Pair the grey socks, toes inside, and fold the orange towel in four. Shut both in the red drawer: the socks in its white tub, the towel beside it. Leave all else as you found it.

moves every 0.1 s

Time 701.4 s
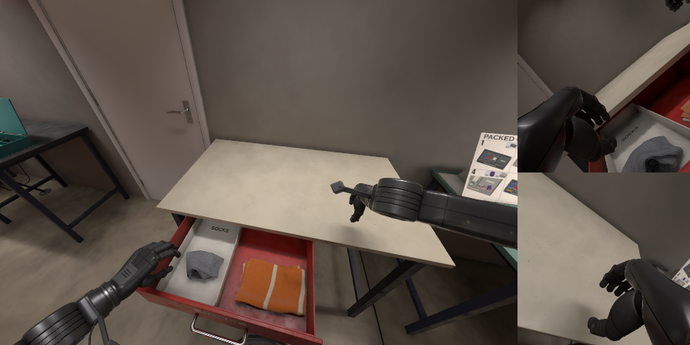C539 R575609338504599510538489592051t515514624i521579625m504580625r487579622l473582609e630557267 L437631308531579553460562432028t515475625i521432625m504432625r488431621l472430609e374587203

L499501502
hold
L500500502
hold
hold
hold
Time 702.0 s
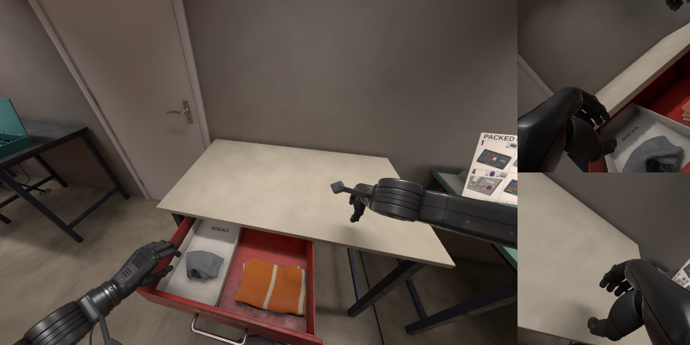C539 R575609338504599510538489592051t515514624i521579625m504580625r487579622l473582609e630557267 L437631309531579553460562432028t515475625i521432625m504432625r488431621l472430609e374587203

L498501489502500499500t500506500i500495500m500495500r500494500l500494500
L494502475504499498500t500511500i500489500m500489500r500489500l501490500
L491503459505498497500
L489503452507498496500l500494500e530486444
L490503455507498496500e541494443
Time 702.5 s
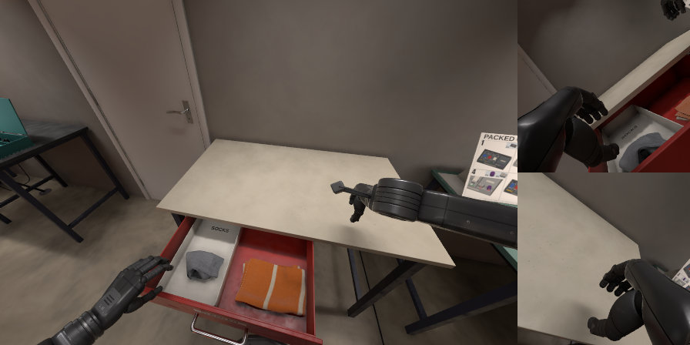C539 R575609338504599510538489592051t515514624i521579625m504580625r487579622l473582609e630557267 L434632295533573559464568436049t515485625i521421625m504421625r488421621l473419609e381583186

L492503464506498497500e553508447
L494503470504499497500e559515455
L493511470504498497500e562517462
L493525470504497497500e558519474
L495540476505494498500e550524487
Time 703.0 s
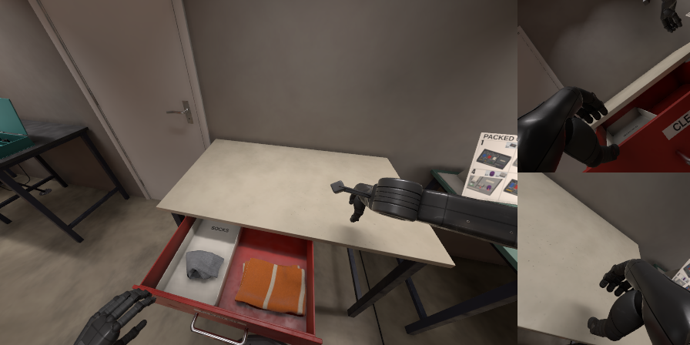C539 R575609338504599510538489592051t515514624i521579625m504580625r487579622l473582609e630557267 L430636278534566567470575441050t515485625i521421625m504421625r488420621l472418609e410589165

L498551489504493498500e538532501
L501556501502492499500e530537511
L502557506501493499500e527539517
L503552510501492499500
L504541518502491499500
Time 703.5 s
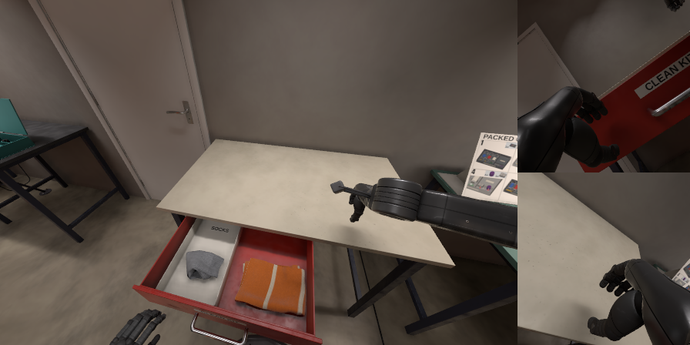C539 R575609338504599510538489592051t515514624i521579625m504580625r487579622l473582609e630557268 L430663277526561575480579442050t515485625i521421625m504421625r488420621l472418609e427608170

L506526527503491499500e517528521
L508512534503492499500e504521520
L508504540502494500500e492517521
L509501549e486519526
L511501558i500494502m500494502e487523533
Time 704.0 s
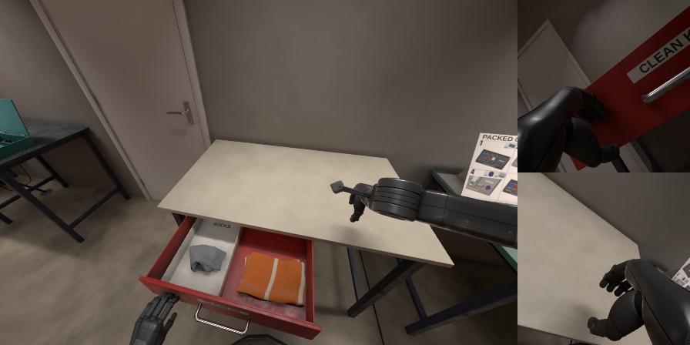C539 R575609339504599510538489592051t515514624i521579625m504580625r487579622l473582609e630557269 L433670294518556581488583445045t515485625i521426624m504425624r488420621l472418609e429619182

L511501561i500493502m499493502
L511501559i500492501m499493502
L511500558i500490501m499492502
L511500557i500490501
L511499559i500489501m499492502
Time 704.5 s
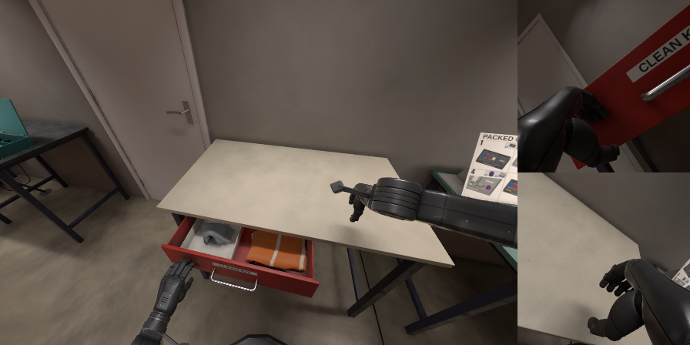C539 R575609338504599510538489592051t515514624i521579625m504580625r487579622l473582609e630557268 L439670320518557580487582445047t515486625i521425625m504423625r488420621l472418609e427630200

L511499559m499492502
L510499558i501488501m499491502
L510499555i501488500
L508499548i501488500
L506498539i500487500m499491501
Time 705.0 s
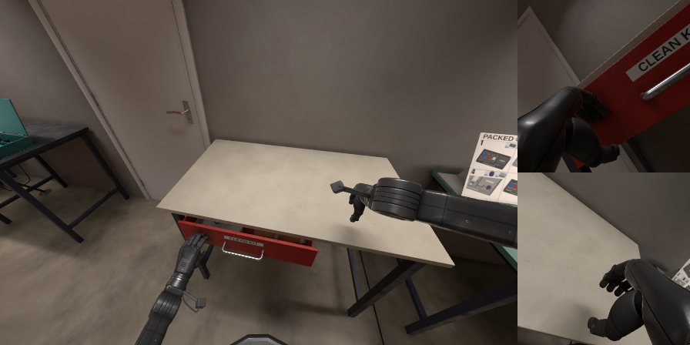C539 R575609338504599510538489592051t515514624i521579625m504580625r487579622l473582609e630557268 L445671344518557580487582444049t515486625i521423625m504421625r488420621l472418609e428636221

L505498531
L504498527
L503498525i500487500
L502497522
L501497516
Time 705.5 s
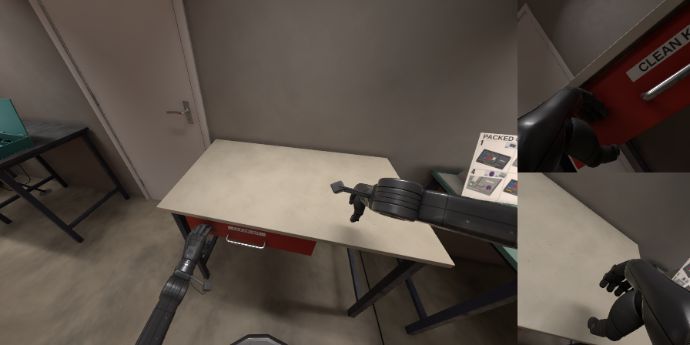C539 R575609338504599510538489592051t515514624i521579625m504580625r487579622l473582609e630557268 L447670354518557580487582445047t515486625i521424625m504423624r488420621l472418609e430637231

Li500484500m499489502
Lm499488503
Li500482501m499487503
Li500480501m499485503
Li500479501
Li500478500m499484503
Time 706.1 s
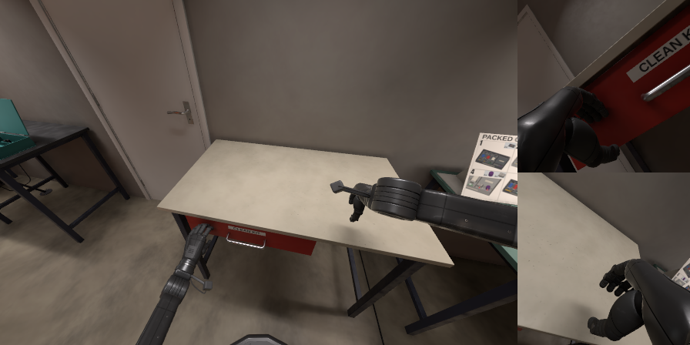C539 R575609339504599510538489592051t515514624i521579625m504580625r487579622l473582609e630557269 L447670355518556581487583445046t515486625i521425625m504424624r488420621l472418609e430637232

Li500478500m499483503
Li500477500
Li500476500m499482503
Li500475499
L499498508t500504500i500471498m499477502r500496500l500496500
L497495497t500509500i499464496m500470501r500490500l501494500
L494490484t500514500i499458492m500464498r500486500l501491499
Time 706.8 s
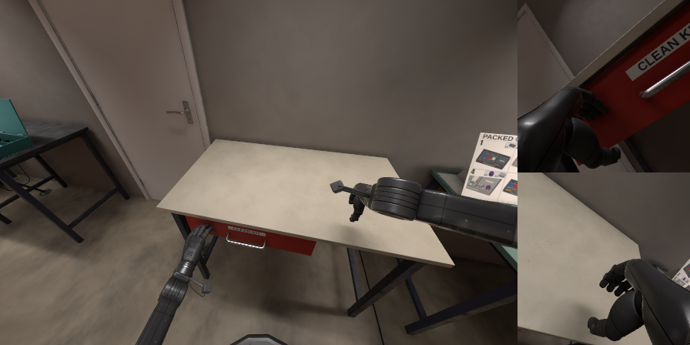C539 R575609338504599510538489592051t515514624i521579625m504580625r487579622l473582609e630557268 L446671351518557580487582444067t515492625i521410626m504409627r488413621l473412609e430637229

L492485470t500517500i499458488m500461494r500486500l500489497
L491486462t500517499i500470486m500467490r500487500l500487495
L490491460t500512498i501503502m500494498r500487500
L492493471i501517509m500513504l499492496
L495496485i501517509m500519506
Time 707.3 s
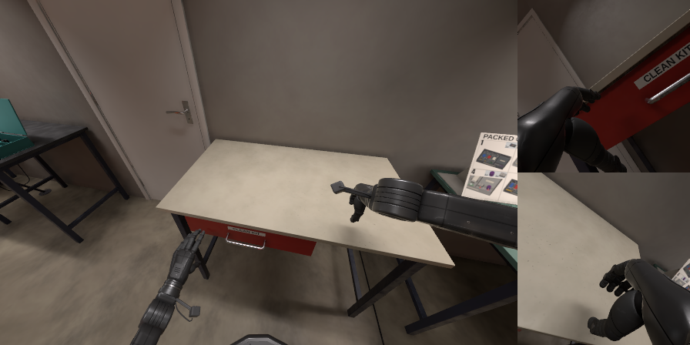C539 R575609338504599510538489592051t515514624i521579625m504580625r487579622l473582609e630557267 L442665335517558580487582444096t515512623i521388622m504385623r488393622l472397603e425634212

hold
hold
Lm500502500
Lm500501500
hold
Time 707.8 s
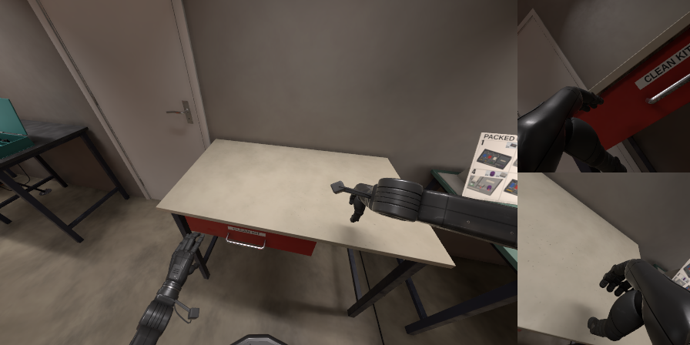C539 R575609338504599510538489592051t515514624i521579625m504580625r487579622l473582609e630557267 L442665334517558580487582444096t515512623i521395625m504393625r488393622l472395602e425633210

hold
L499500500
hold
hold
hold
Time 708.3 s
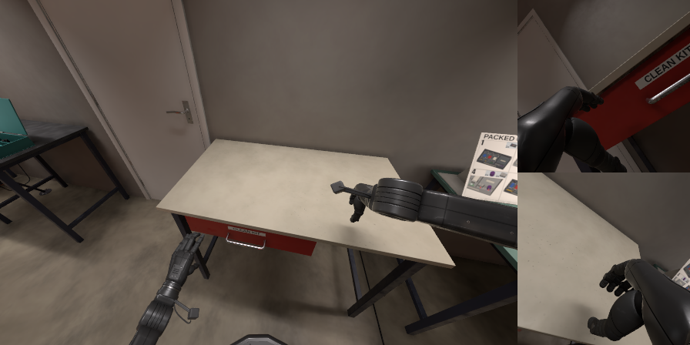C539 R575609338504599510538489592051t515514624i521579625m504580625r487579622l473582609e630557267 L442665334517558580487582444096t515512623i521395625m504394625r488393622l472395602e425633210

done
